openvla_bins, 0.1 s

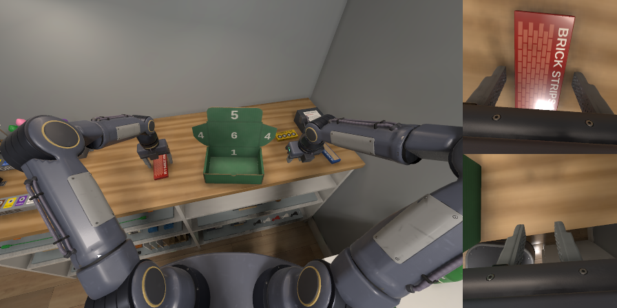R 248 18 716, -2 39 92, 99 -14 8, 36. L -319 40 823, 0 64 77, 96 -21 18, 83. Base. Head 0 50. Camera 674, 0 -64 -77

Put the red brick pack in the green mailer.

128 128 128 128 128 128 83 128 128 128 128 128 128 174 128 128 128 128 128
